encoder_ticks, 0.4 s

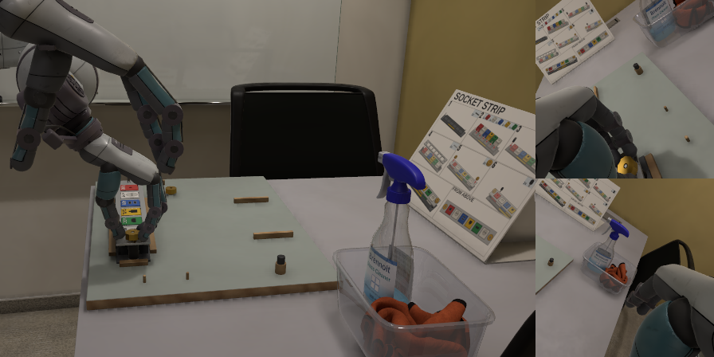R joints 110 71 -40 128 -104 98 -130, 614 -323 312, 0 0 -100, 100 0 0, 119, tips 21 -14 152, 30 130 154, 6 130 155. L joints 130 38 -98 128 51 -86 94, 657 29 78, 1 2 -100, -100 -3 -1, 19, tips 21 -36 153, 34 -75 155, 9 -74 155. Torso joints 275. Base. Camera 638 -946 487, 24 92 -31, 97 -24 5
3294,2853,1592,3510,870,3160,564,119,21,-14,152,30,130,154,6,130,155,3521,2485,933,3501,2626,1065,3118,19,21,-36,153,34,-75,155,9,-74,155,275,0,0,2048

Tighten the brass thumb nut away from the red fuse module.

3291,2856,1591,3510,869,3156,563,119,21,-14,152,30,130,154,6,130,155,3540,2575,908,3483,2705,1376,2690,0,23,-61,145,32,-61,150,8,-65,149,277,0,0,2048
